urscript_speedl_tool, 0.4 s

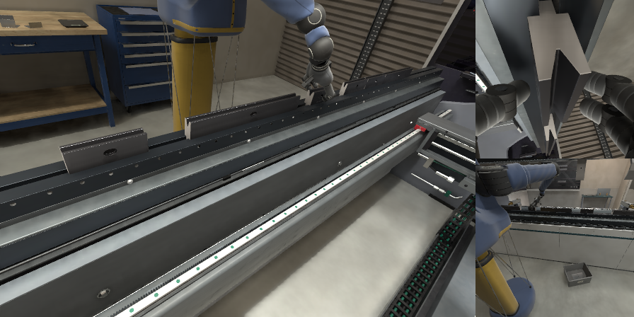R 395 366 1014, 38 74 55, -61 -25 75, 51, tips 0 -37 176, 15 36 178, -15 38 178. Camera 1421, 8 60 80, 99 -14 0

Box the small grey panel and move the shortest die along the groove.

speedl(in_tool([-0.013, 0.008, -0.026, 0.00, 0.02, 0.00]), a=5)
rq_move(167)
set_thumb([0.000, 0.002, 0.000])
set_index([0.000, -0.007, 0.001])
set_middle([0.000, -0.003, 0.000])
